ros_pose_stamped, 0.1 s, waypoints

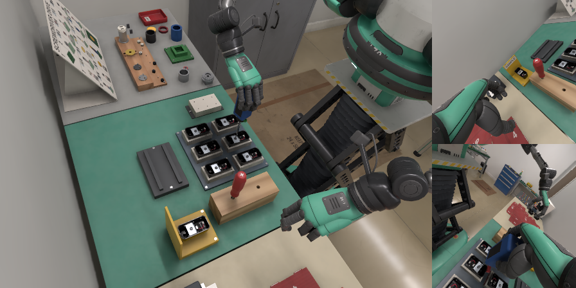R 369 -124 1001, -5 10 -99, -15 98 11, 36, tips 12 21 124, 22 71 125, 4 73 125, -13 66 122, -27 67 109. L 443 239 1009, -1 -3 -100, -97 26 0, 54, tips 15 -12 124, 23 -81 125, 6 -81 126, -10 -40 66, -21 -40 59. Base. Camera 775 337 1584, -35 -49 -80, -89 45 11
right_pose: {position: {x: 0.3692, y: -0.1241, z: 1.0010}, orientation: {x: 0.078, y: -0.995, z: -0.053, w: 0.022}}
right_gripper: {position: 0.0359}
right_thumb: {thumb_x: 0.0119, thumb_y: 0.0209, thumb_z: 0.1239}
right_index: {index_x: 0.0219, index_y: 0.0707, index_z: 0.1254}
right_middle: {middle_x: 0.0044, middle_y: 0.0730, middle_z: 0.1250}
right_ring: {ring_x: -0.0133, ring_y: 0.0661, ring_z: 0.1218}
right_little: {little_x: -0.0272, little_y: 0.0670, little_z: 0.1091}
left_pose: {position: {x: 0.4432, y: 0.2385, z: 1.0091}, orientation: {x: 0.607, y: -0.794, z: 0.007, w: 0.012}}
left_gripper: {position: 0.0538}
left_thumb: {thumb_x: 0.0151, thumb_y: -0.0122, thumb_z: 0.1243}
left_index: {index_x: 0.0235, index_y: -0.0809, index_z: 0.1251}
left_middle: {middle_x: 0.0061, middle_y: -0.0811, middle_z: 0.1255}
left_ring: {ring_x: -0.0098, ring_y: -0.0399, ring_z: 0.0661}
left_little: {little_x: -0.0210, little_y: -0.0395, little_z: 0.0595}
base: {forward: 0.0000, left: 0.0000, turn_left: 0.000}

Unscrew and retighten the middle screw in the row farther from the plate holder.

right_pose: {position: {x: 0.3689, y: -0.1235, z: 0.9974}, orientation: {x: 0.080, y: -0.995, z: -0.052, w: 0.022}}
right_gripper: {position: 0.0206}
right_thumb: {thumb_x: 0.0168, thumb_y: 0.0622, thumb_z: 0.1075}
right_index: {index_x: 0.0201, index_y: 0.0473, index_z: 0.1175}
right_middle: {middle_x: 0.0044, middle_y: 0.0578, middle_z: 0.1201}
right_ring: {ring_x: -0.0125, ring_y: 0.0604, ring_z: 0.1202}
right_little: {little_x: -0.0271, little_y: 0.0669, little_z: 0.1091}
left_pose: {position: {x: 0.4424, y: 0.2395, z: 1.0084}, orientation: {x: 0.607, y: -0.794, z: 0.007, w: 0.012}}
left_gripper: {position: 0.0539}
left_thumb: {thumb_x: 0.0151, thumb_y: -0.0117, thumb_z: 0.1243}
left_index: {index_x: 0.0235, index_y: -0.0811, index_z: 0.1251}
left_little: {little_x: -0.0207, little_y: -0.0395, little_z: 0.0596}
base: {forward: -0.0002, left: 0.0001, turn_left: 0.000}
